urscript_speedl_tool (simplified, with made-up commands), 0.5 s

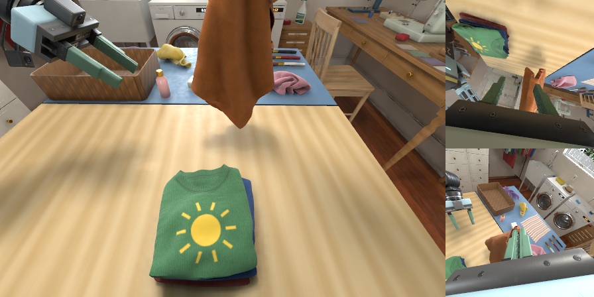R 53 -134 372, -48 56 68, 45 -51 73, 3. L -180 148 317, 76 64 -9, 4 9 100, 59. Base. Camera 1171, 0 75 67, 100 0 0

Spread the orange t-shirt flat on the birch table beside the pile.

right: speedl(in_tool([-0.003, 0.002, -0.003, -0.02, -0.04, 0.72]), a=5)
right: rq_move(254)
left: speedl(in_tool([0.000, 0.000, 0.000, 0.00, 0.00, 0.00]), a=5)
left: rq_move(118)
set_base([0.000, 0.000, 0.000])
